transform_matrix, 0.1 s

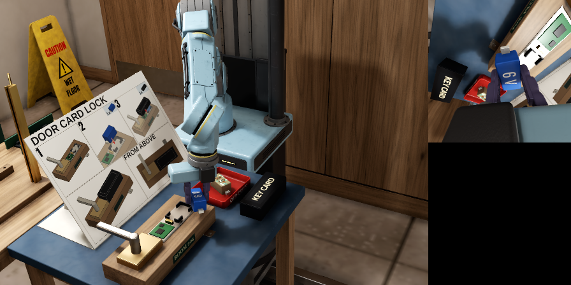R 578 301 882, 9 -2 -100, 73 -68 8, 30. Camera 1418 889 1626, -72 -47 -51, -51 86 -6
matrix: 0.674 0.733 0.092 0.578 0.737 -0.676 -0.017 0.301 0.050 0.079 -0.996 0.882; gripper: 0.030

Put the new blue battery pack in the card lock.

matrix: 0.876 0.471 0.107 0.588 0.479 -0.876 -0.060 0.285 0.065 0.104 -0.992 0.882; gripper: 0.000
